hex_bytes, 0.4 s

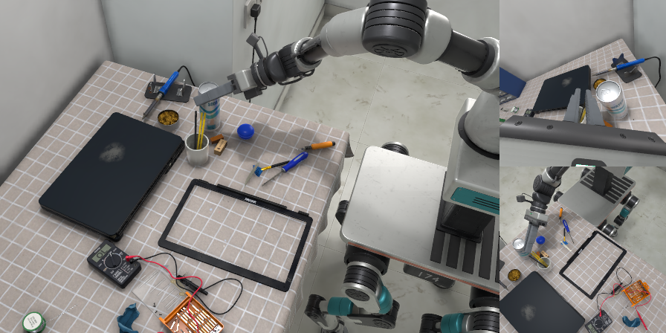R -89 946 928, -84 54 2, 38 56 74, 13. Camera 1854, 3 80 60, 100 -4 0

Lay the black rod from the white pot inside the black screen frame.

7A183E8F18368207F5E5F
